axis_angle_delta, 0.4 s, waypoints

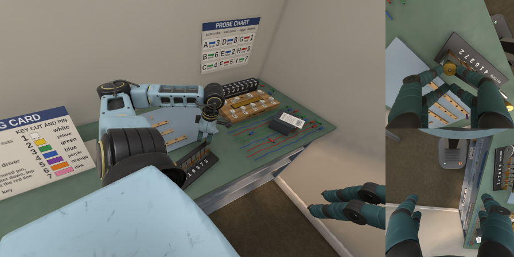R 282 -43 406, 0 0 -100, 0 100 0, 112, tips 19 -66 131, 19 66 131, -19 66 131, -19 -66 131. L 335 375 140, -5 6 -100, -69 -73 -1, 19, tips 19 17 131, 19 -18 131, -19 -8 127, -19 7 127. Base. Head 59 47. Camera 94 70 619, 35 58 -73, 86 -51 0

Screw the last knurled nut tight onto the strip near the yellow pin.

right position: 0.0 0.0 0.0
left position: 1.8 0.6 0.1; rotation: 0.00 0.00 -1.00 62.0; gripper: 0.4; thumb: 0.0 -0.9 -0.3; index: 0.1 1.2 -0.4; middle: 0.0 -0.1 0.0; ring: 0.0 0.0 0.1
base: 0.0 0.0 0.0
